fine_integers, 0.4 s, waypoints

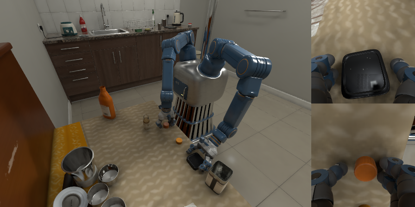R 424 199 25, 0 0 -100, -100 5 0, 52, tips 0 -38 116, 15 37 117, -15 37 117. L 418 498 25, 79 -1 -61, -9 -99 -11, 92, tips 0 58 116, 15 -57 117, -15 -57 117. Camera 802 795 681, -37 -73 -57, -89 46 -1
42409,19940,2548,-21574,22781,1,5192,0,-3779,11557,1528,3672,11711,-1529,3672,11711,41830,49812,2530,-27588,2048,-13587,9236,0,5811,11598,1519,-5686,11735,-1521,-5686,11735

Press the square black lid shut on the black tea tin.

42381,19947,2523,-21573,22782,3,3745,0,-3096,11508,1528,3093,11663,-1529,3094,11663,41785,49910,2479,-27672,1973,-13525,6842,0,4512,11594,1519,-4368,11732,-1521,-4368,11732
